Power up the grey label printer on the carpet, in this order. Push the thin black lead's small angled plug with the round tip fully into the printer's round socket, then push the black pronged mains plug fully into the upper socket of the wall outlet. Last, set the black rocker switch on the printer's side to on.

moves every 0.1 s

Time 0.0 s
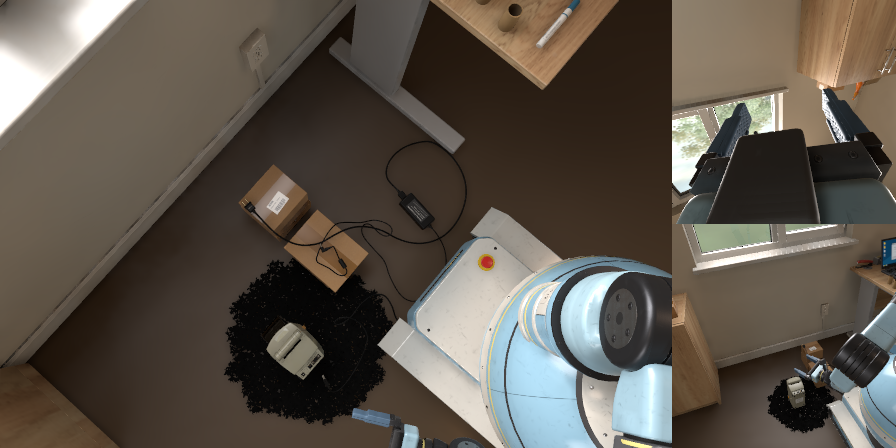C582 R514790180403507522479520404094e593690115

R500499500
R500502504502501499500
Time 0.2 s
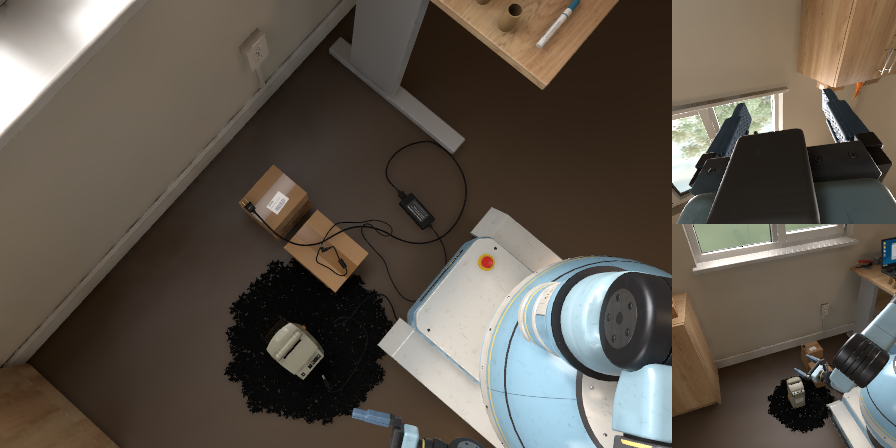C582 R514790180403507522479520404094e593690115

R499507511505502498494
R499515523511505495500
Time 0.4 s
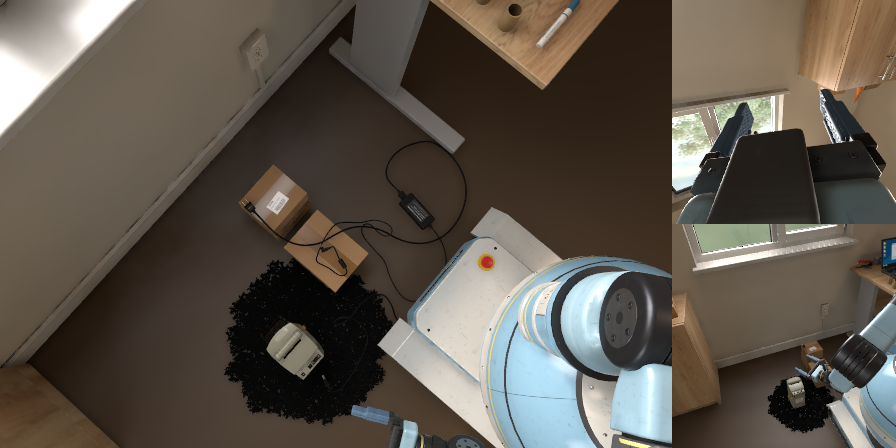C582 R514792183403508525478525406088e592691115

R498523536517508493495
R497529544520510491500
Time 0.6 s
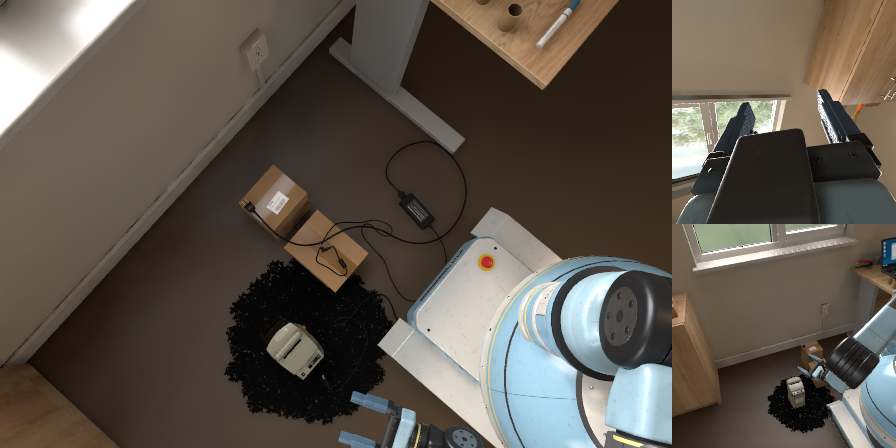C582 R513798191406510532474539412083e588696116

R497531547521511490494
R498531548521511489500
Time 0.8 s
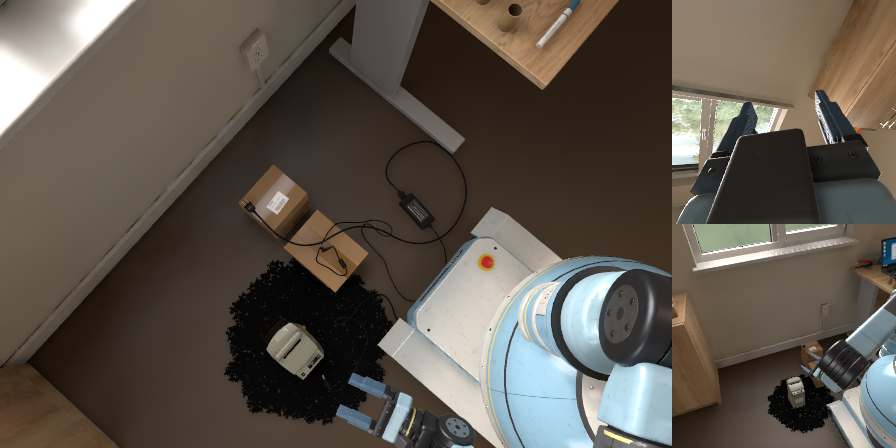C582 R513805201410511542470554421077e582703118

R498531548521512489494e471533514
R498532547520512488500e469533516
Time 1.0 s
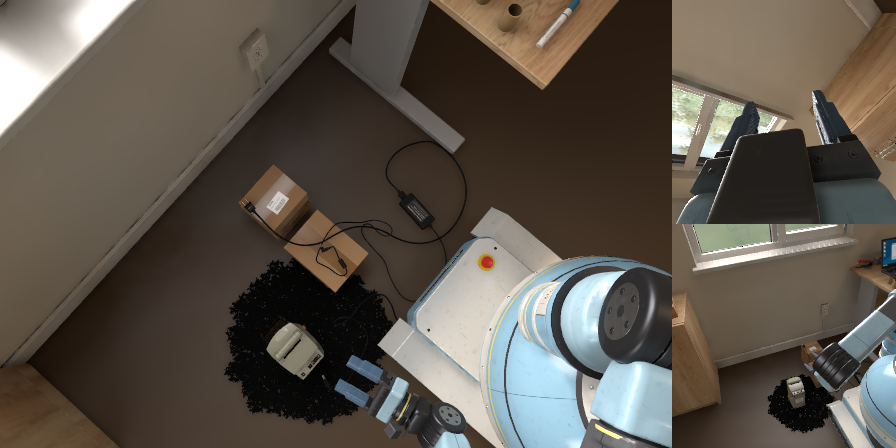C582 R513812211415511551469568434071e576710121

R498532547519513488494
R498532547518513487500
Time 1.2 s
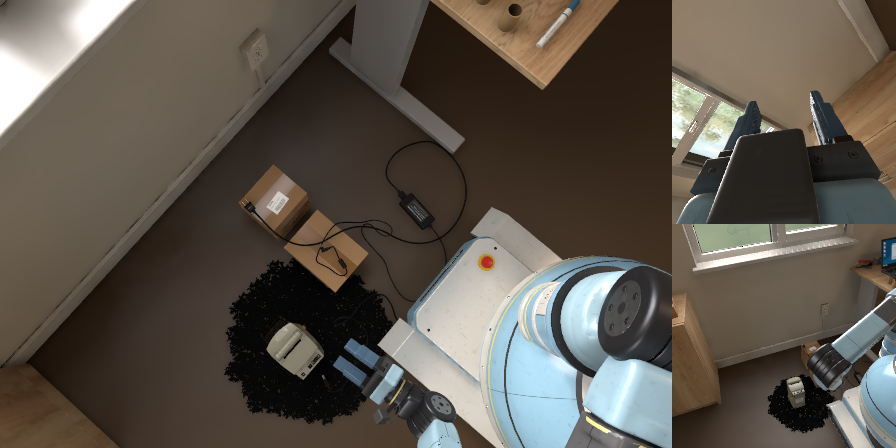C582 R512819222421511560470579447065e569717126

R498533547517514486494
R499533546515514486500
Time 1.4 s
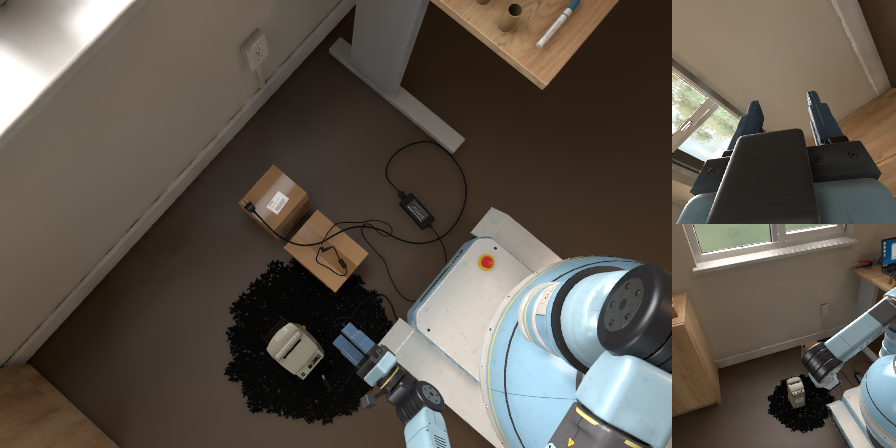C582 R512826232429511569474588460059e561723132

R499533545513514485493
R499534545511514484500
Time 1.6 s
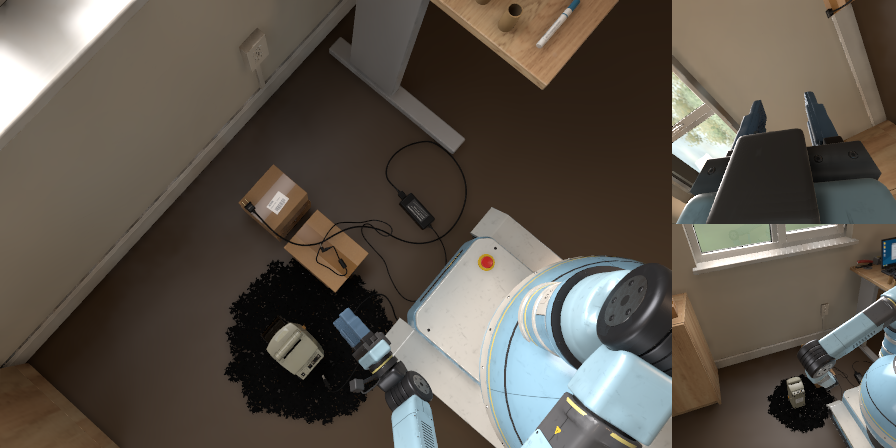C582 R512831239435511576479592468052e552728139

R498535545508515483493
R499535544505515482500
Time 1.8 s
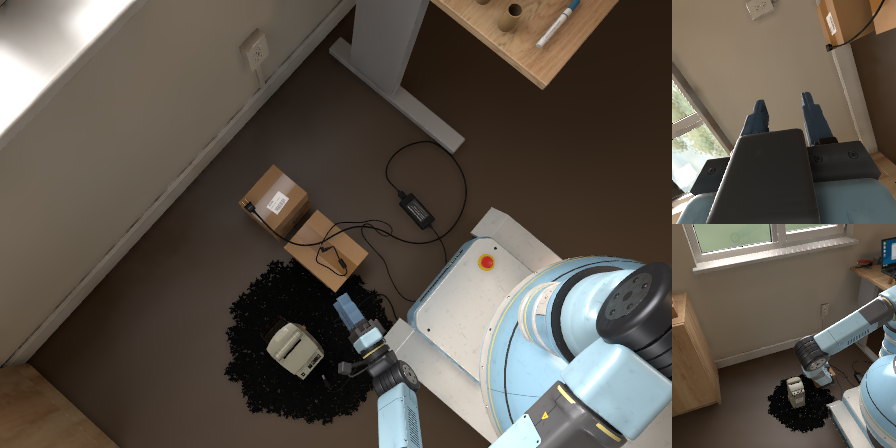C582 R512841251449515585490597477045e543733148

R499536543502515482491
R499538542498515481500
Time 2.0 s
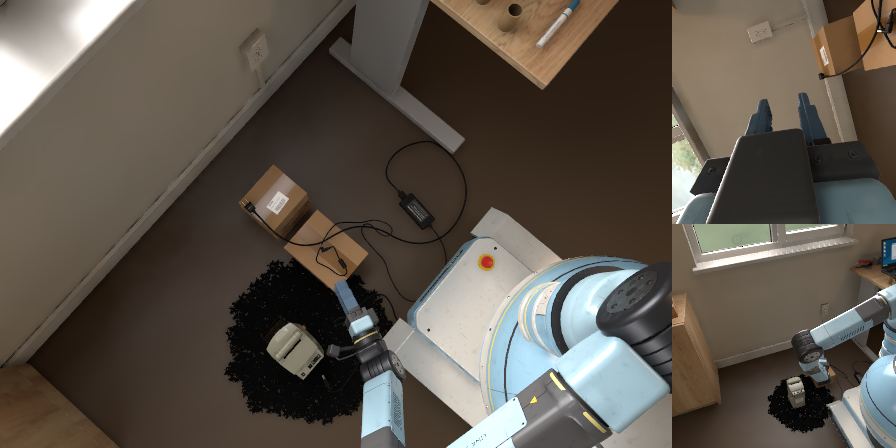C582 R512849260461520590501598479036e533736158

R499539541494515480491
R499540539489513479500
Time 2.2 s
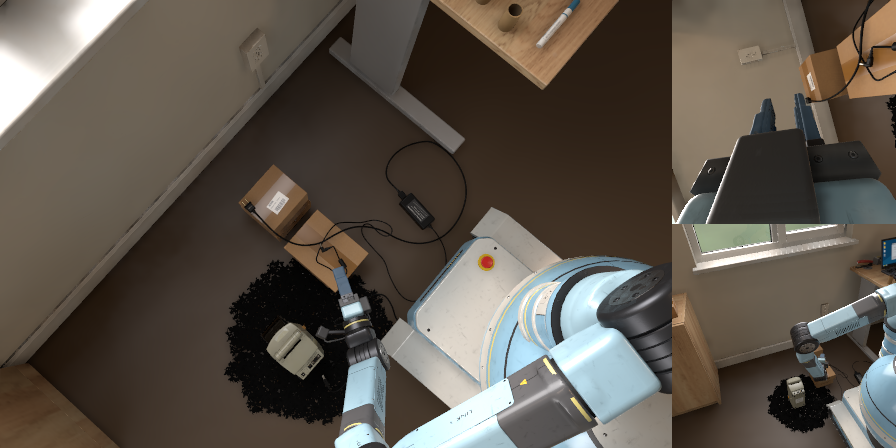C582 R512856266471527592510596475028e524737171

R499542536484512479493
R498541530479510480500
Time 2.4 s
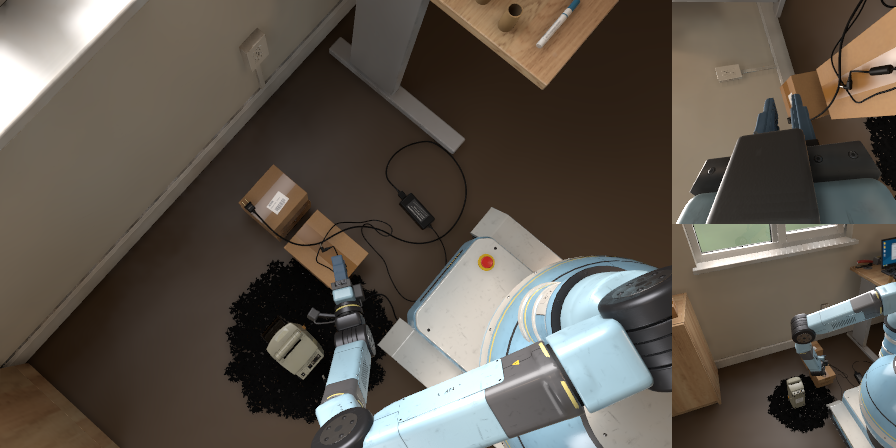C582 R512867276488544589524588459021e515736185

R498538525476507482500
R498534520473505484500
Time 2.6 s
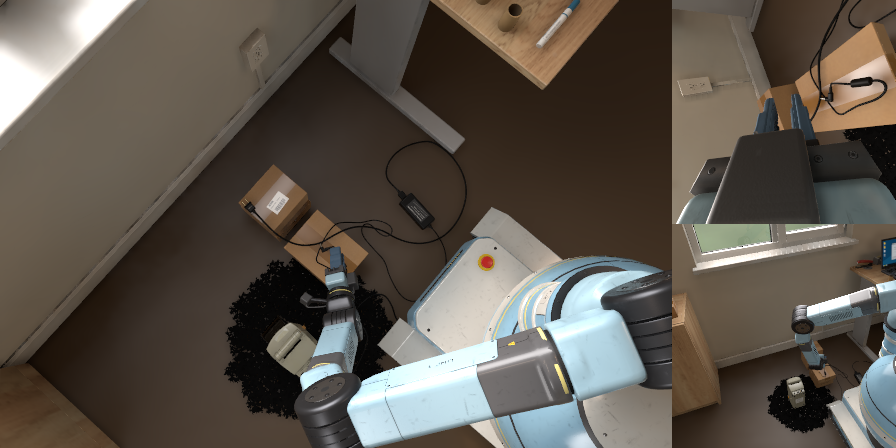C582 R511874280496556582530579447021e508734200

R498533516471504487500
R498530511470503490500
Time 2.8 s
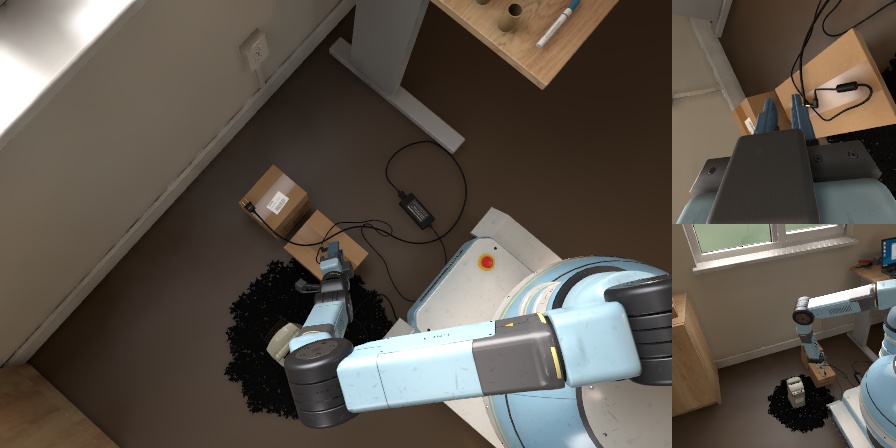C582 R511883284506576565536559428021e503731215

R497528506469501492497
R496526502469500495500
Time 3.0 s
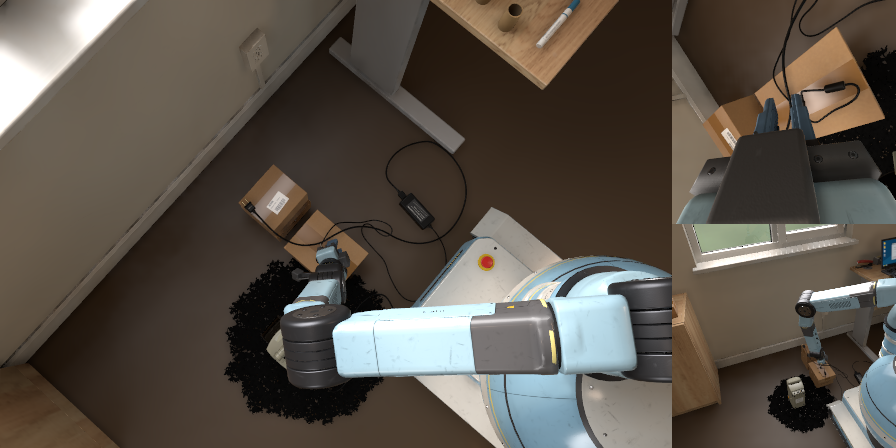C582 R510889285510588547538540416018e501729230

R496524500469499498500
R496521498470499499500
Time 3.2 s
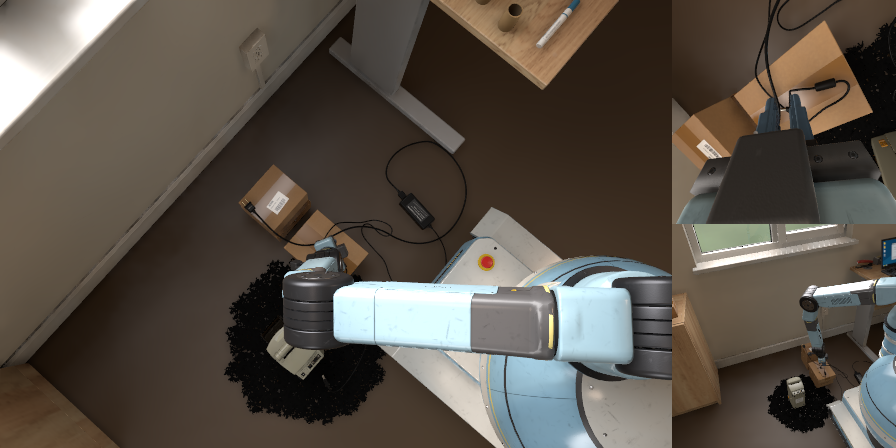C582 R509894285511596526539520410018e500728244

R496517497473500500500
R496511496481500501500
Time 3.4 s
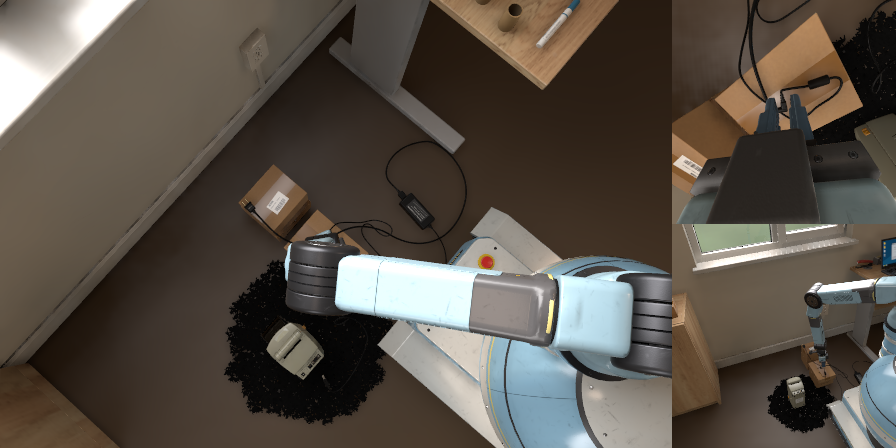C582 R508898285510599509539504408018e502729257

R498504498491500501500
R499500498
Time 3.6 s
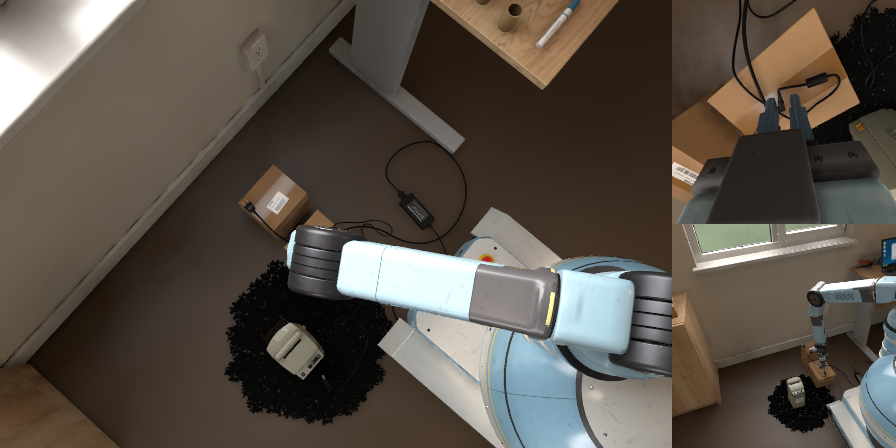C582 R508898284510599505539500408018e503730263

hold
hold
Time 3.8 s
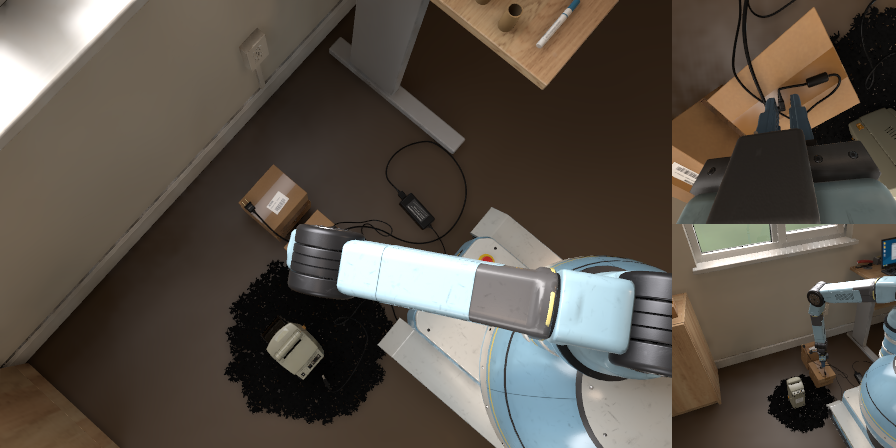C582 R508898284510599504539500408018e504730263

hold
hold
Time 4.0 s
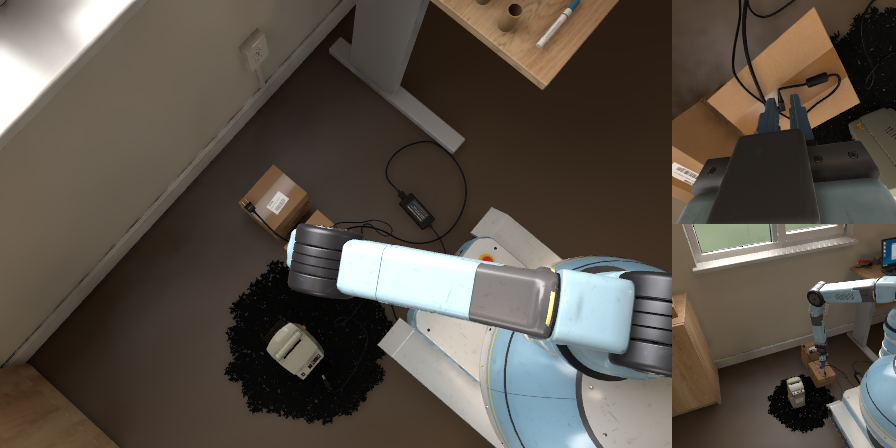C582 R508898284510599504539500408018e504730263

R501498499
hold
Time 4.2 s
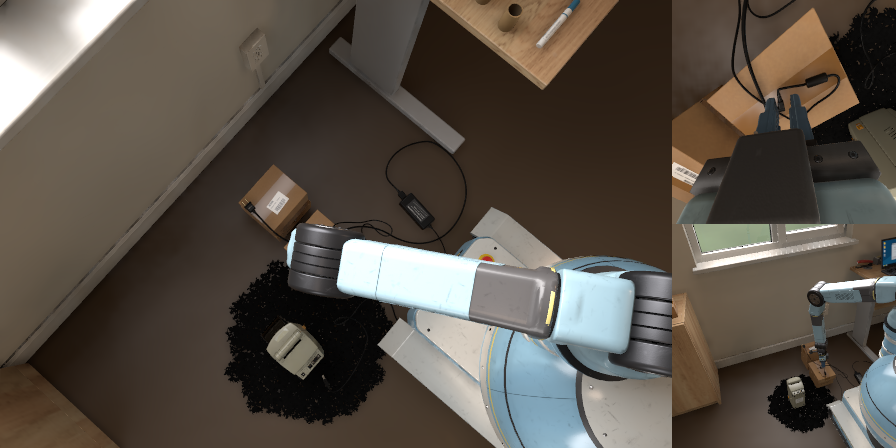C582 R508898284510599504539500408018e504730264

hold
hold
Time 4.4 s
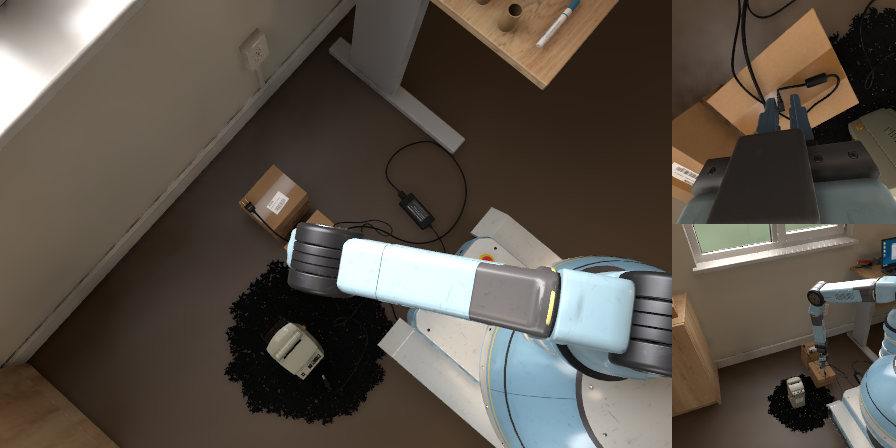C582 R508898284510599504539500408018e504730264

R498504502e501508491
R497509503e502515485
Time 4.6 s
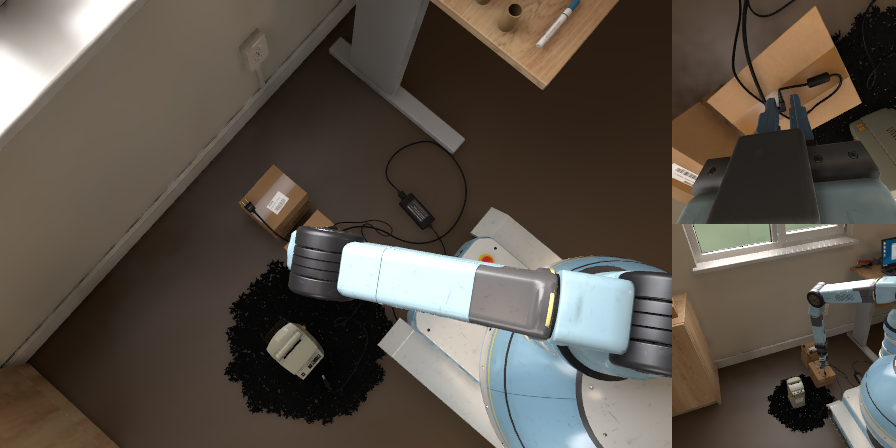C582 R508900285510599504539500408018e504731263

R497512503e504518484
R496512504e505518487
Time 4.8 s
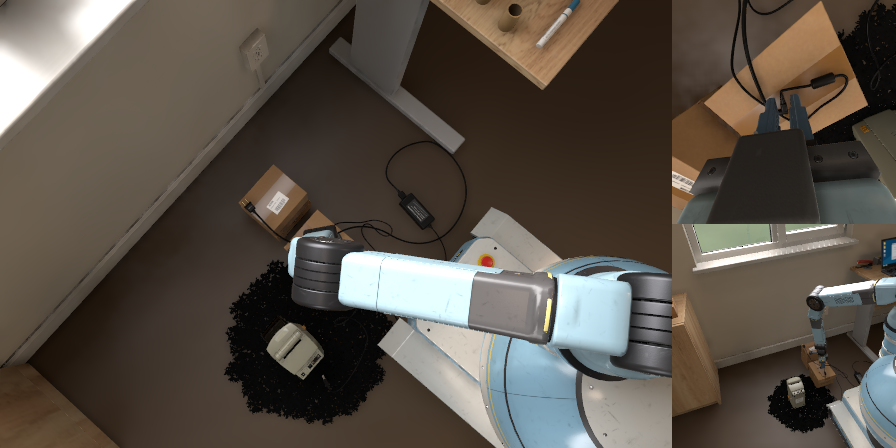C582 R507902285510599504539500408018e504734259

R498511502e505516491
R498508500e504511495
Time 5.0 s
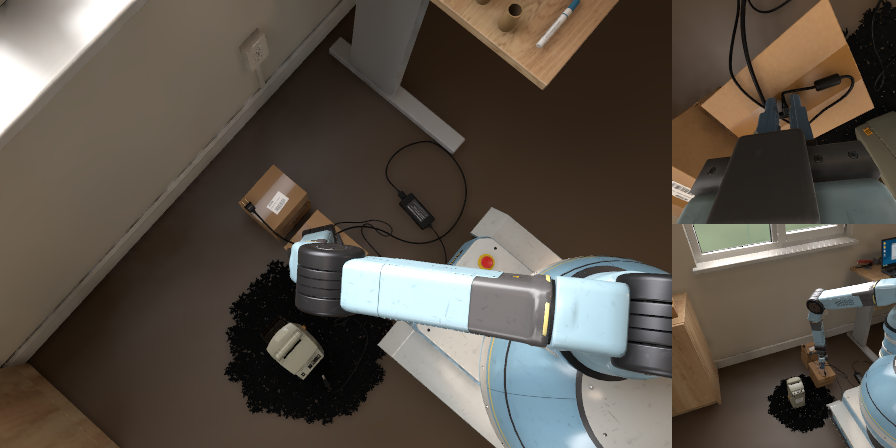C582 R507904286510599504539500408018e505738256

R500506500e503509497
R500505501e503508498
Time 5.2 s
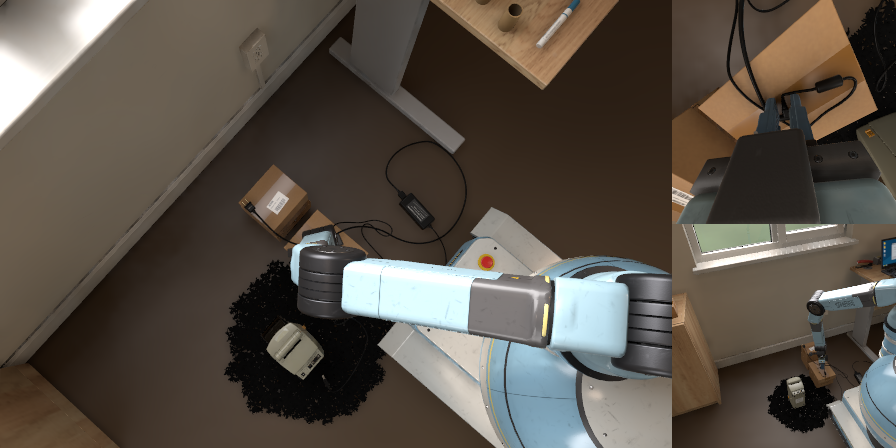C582 R507906286510599504539500408018e506740256

Re502505499
R500500500
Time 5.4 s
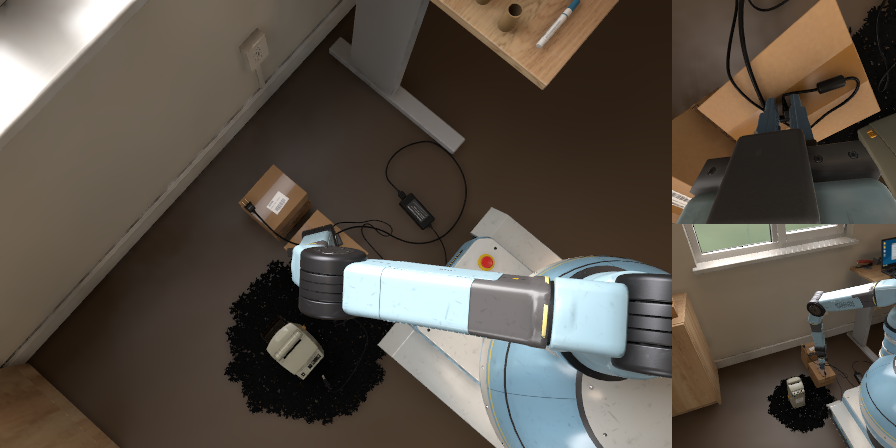C582 R506907286510599504539500408018e506741255

hold
R501499499500500500483
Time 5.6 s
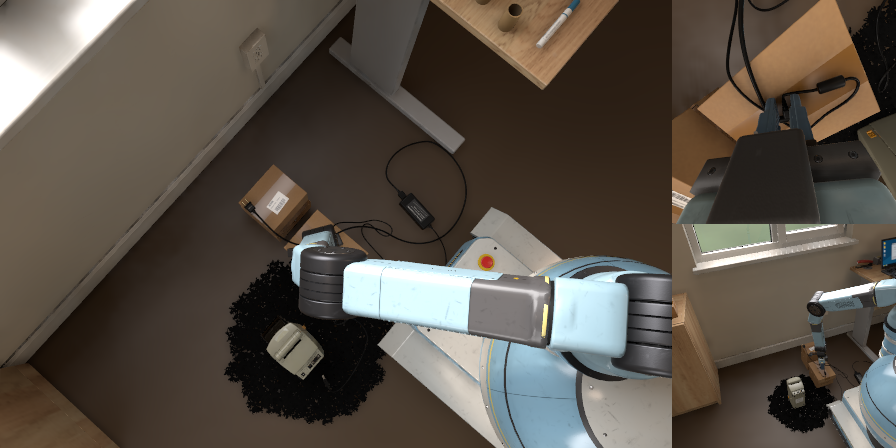C582 R506907286510599504539500408018e506741255

hold
hold
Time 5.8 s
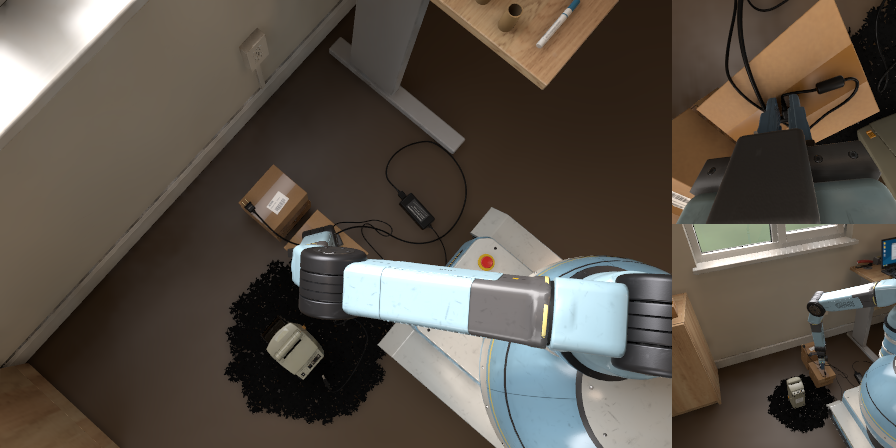C582 R507907286510599504539500408011e506741255

hold
hold
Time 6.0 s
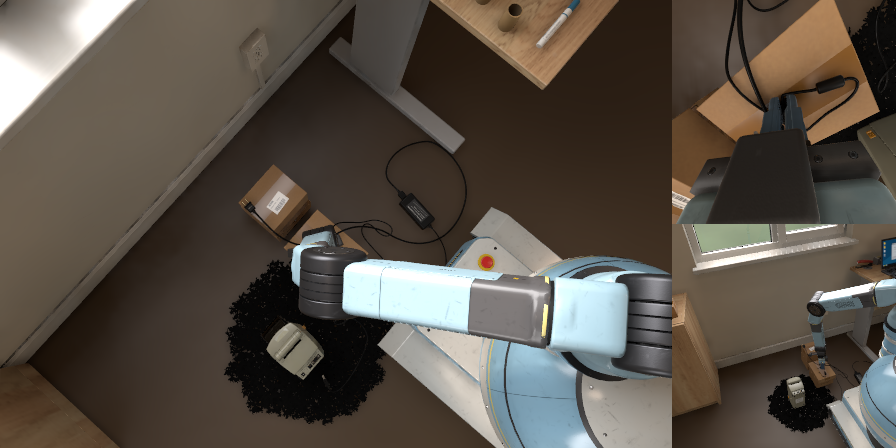C582 R507907286510599504539500408009e506741255

hold
hold
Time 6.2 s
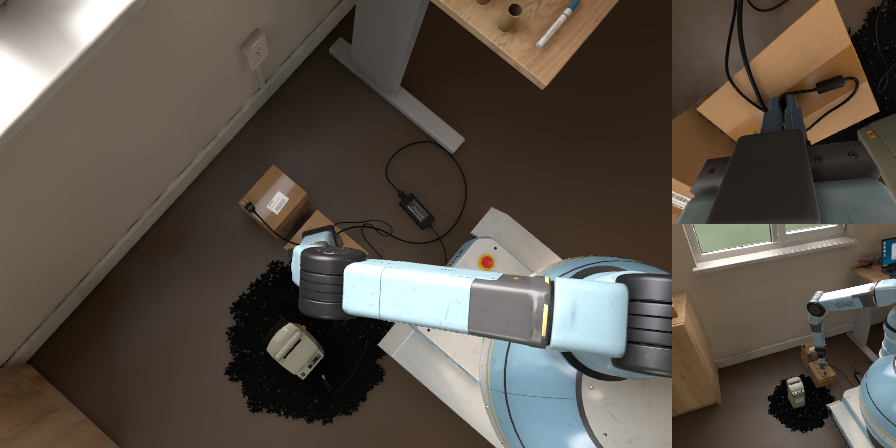C582 R507907286510599504539500408009e506741255

hold
R500487495499501500500
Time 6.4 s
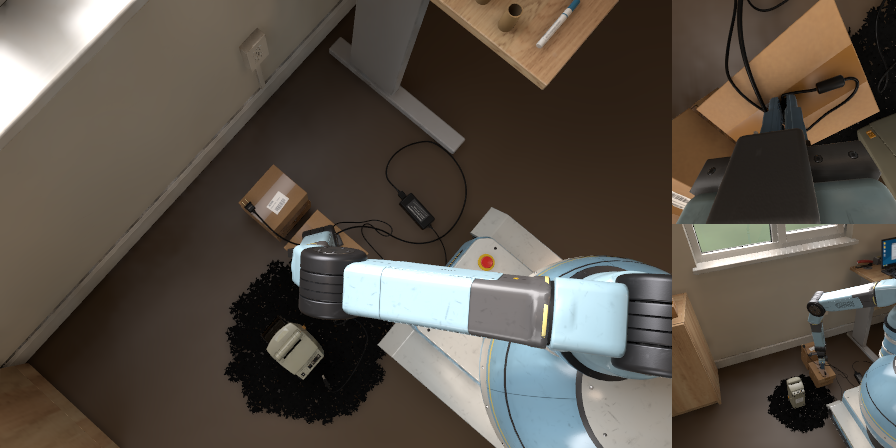C582 R507907285510599504539500408009e506741255

R500475490497503499500
R499467483495507497500
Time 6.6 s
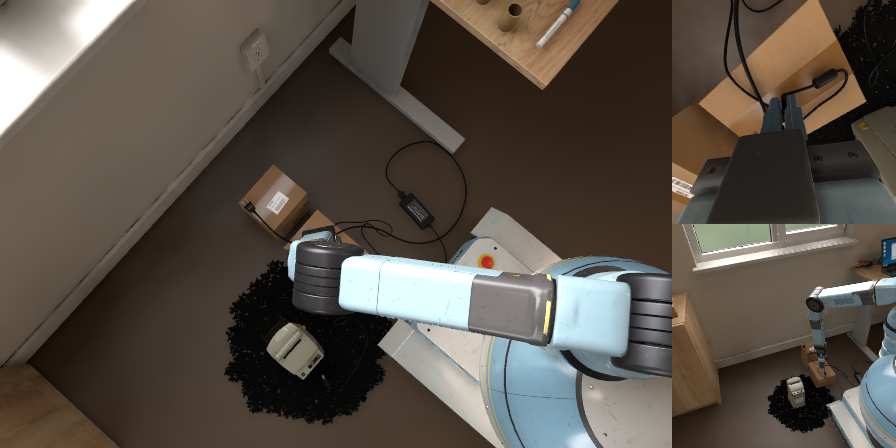C582 R506902284510599502537499407009e504735257

R501466475493511496500
R501470471492514496500
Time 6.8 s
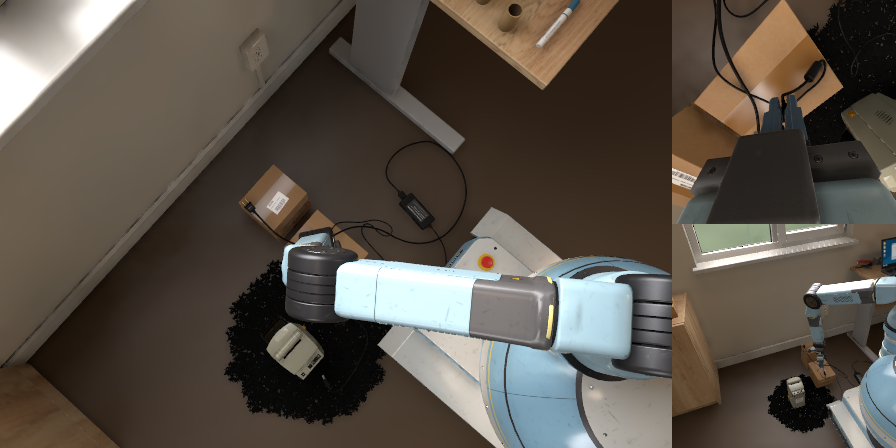C582 R506894277513599495527492404009e502729254

R500476469490516495500
R500480465489516496500
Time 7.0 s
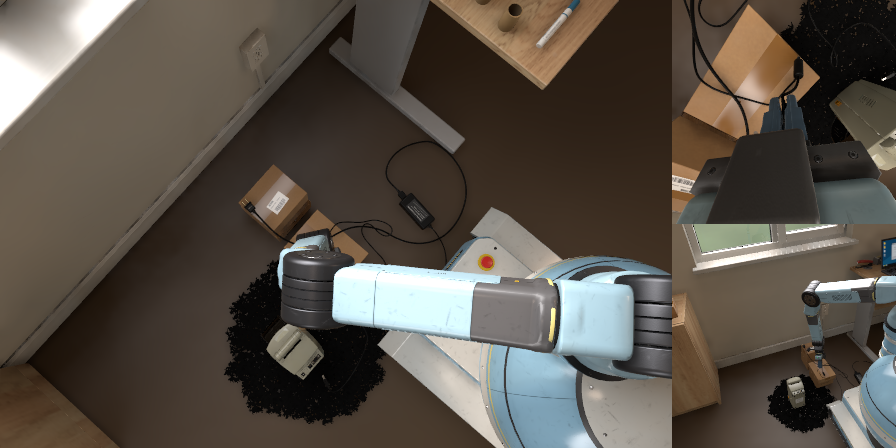C582 R506891272515598488518486403009e500725252

R499482463489516497500
R499483460489517498500
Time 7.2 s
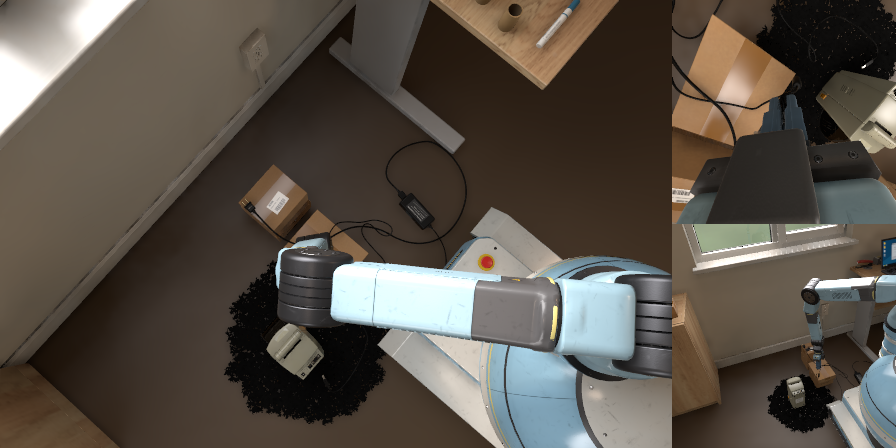C582 R506886262514596477503476403009e499721253

R498485457489517499500
R497487455489516501500
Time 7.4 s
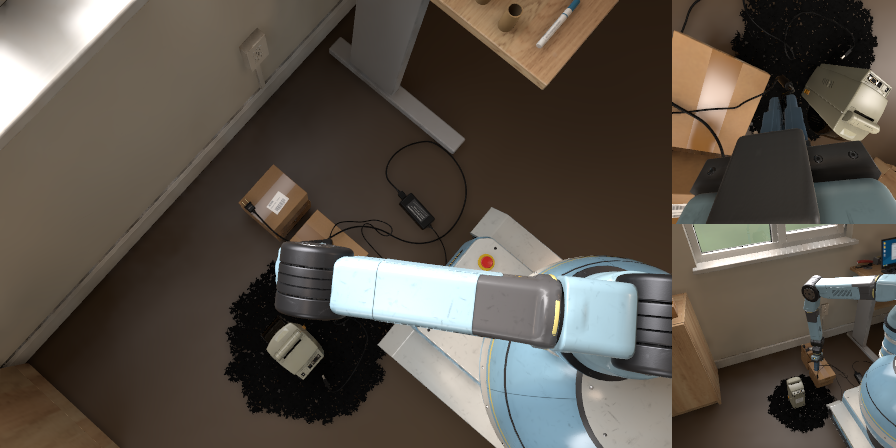C582 R505884255512595470494470405009e499718255

R497489453488516502500
R496490453488516503500
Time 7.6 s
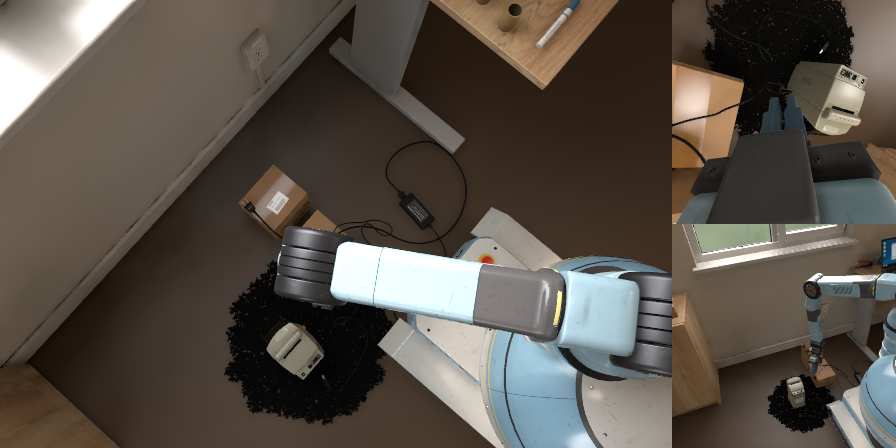C582 R504881243505591459481461410009e499717260

R495491453488516504500e506503529
R495493453488515506500e508509525
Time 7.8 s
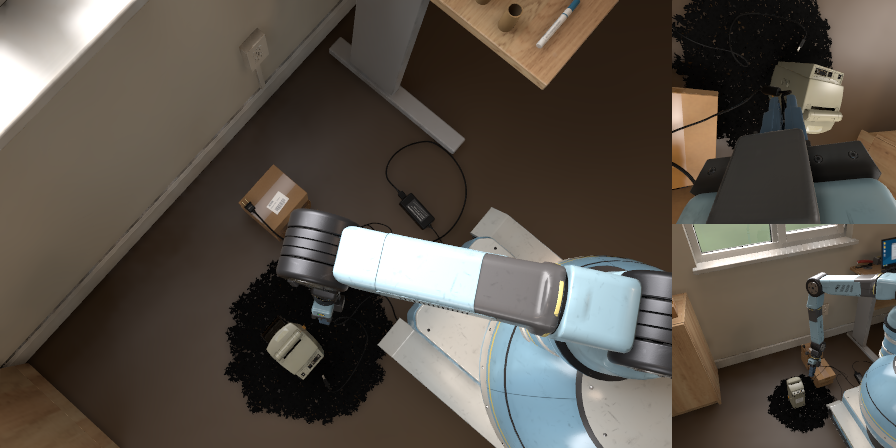C582 R503880233497587451472453416009e501717266

R496494453488515507500
R495496454488515507500
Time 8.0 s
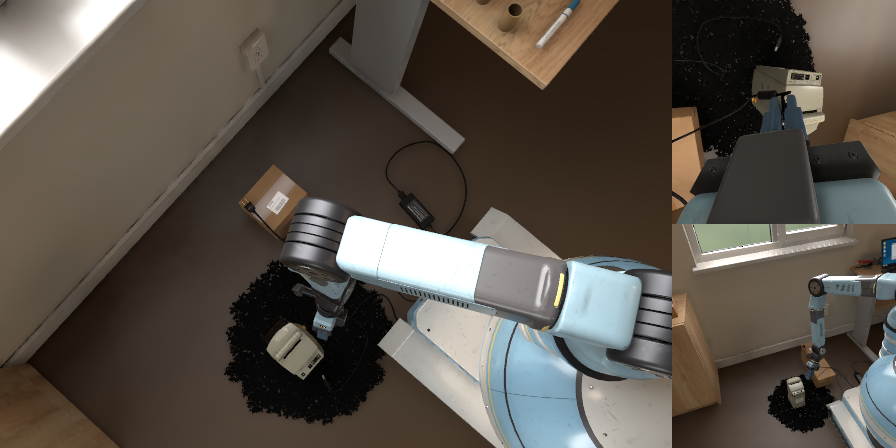C582 R502879223487583445466444424009e502719270

R495498456488514508500
R494499459488513509500
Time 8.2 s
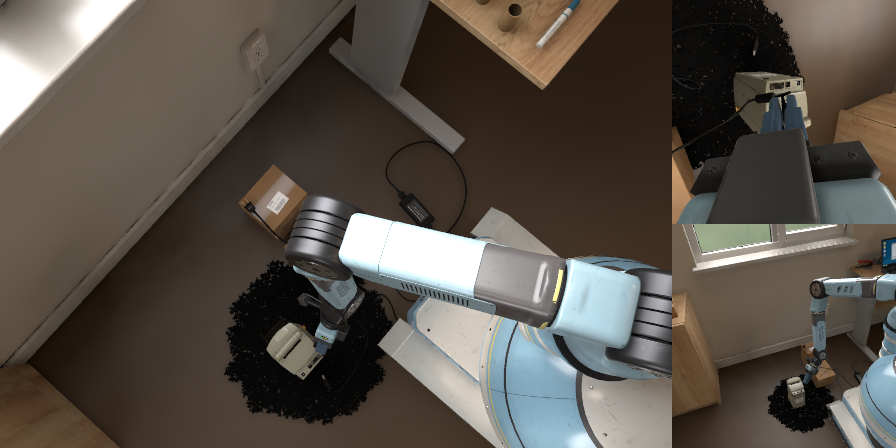C582 R500879214477577440463436433009e504724272

R495500462488513510500
R495501464489513511500
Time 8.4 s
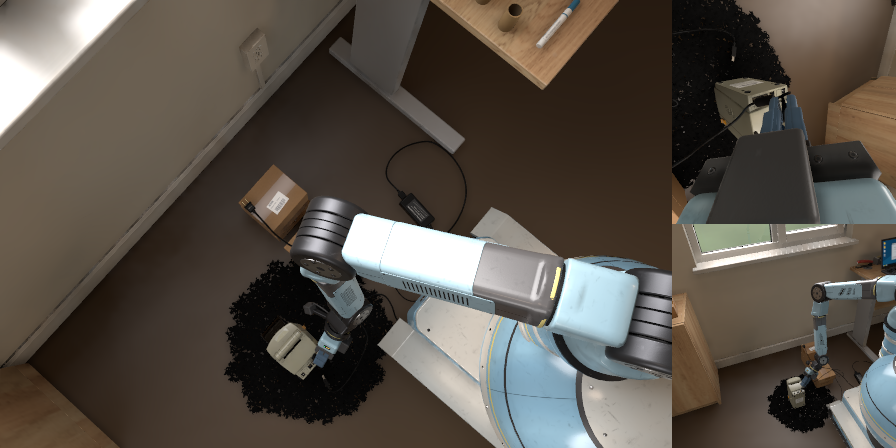C582 R499879208469571437462430440009e506730272

R494502467489513511500
R494503470488513511500
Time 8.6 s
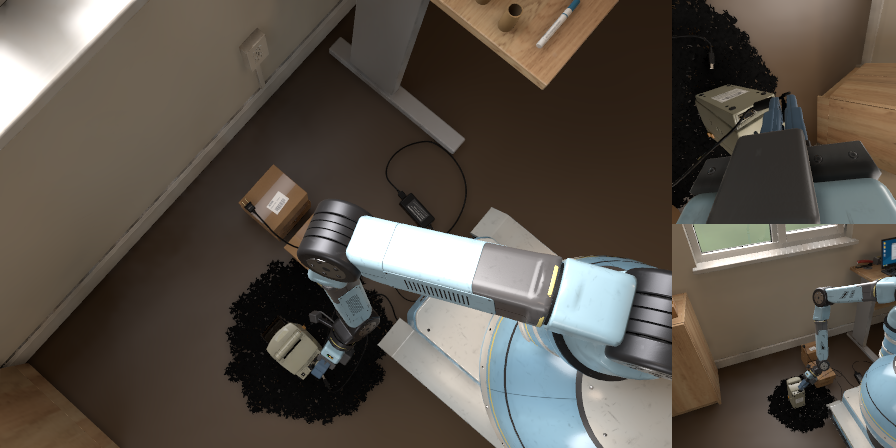C582 R497880199455561435462421451009e509737272

R495505473488512512500
R495511474489511512500
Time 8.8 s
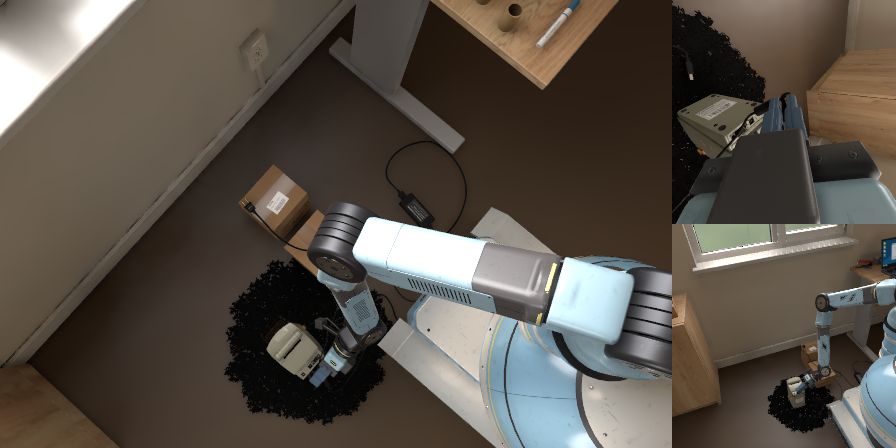C582 R496881193444552435466414461009e513746273

R494516476490510510500e521546481
R491516487493507507500e509529469
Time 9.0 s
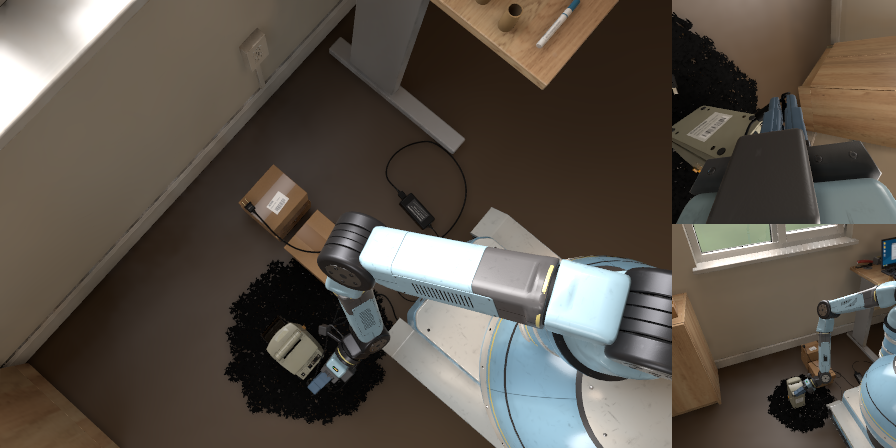C582 R495884190438545436468411468009e517755269

R488511499496504504500e499512467
R487506507e497502480
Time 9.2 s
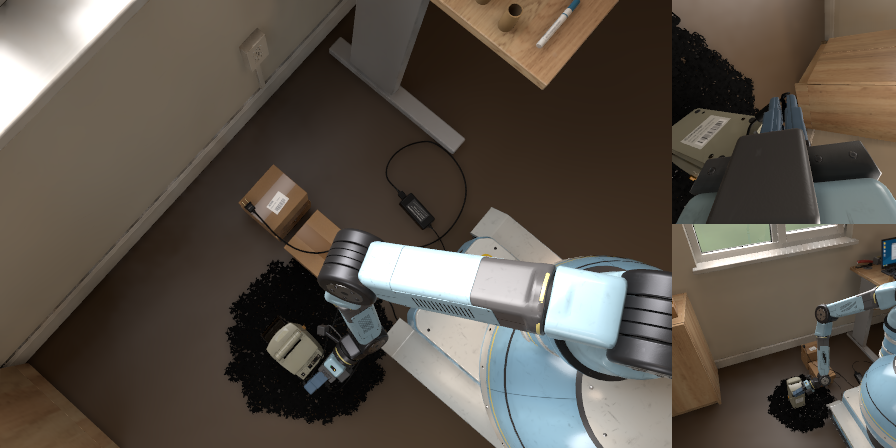C582 R491887190434541436471409472009e517758262

R489503508
R493501506
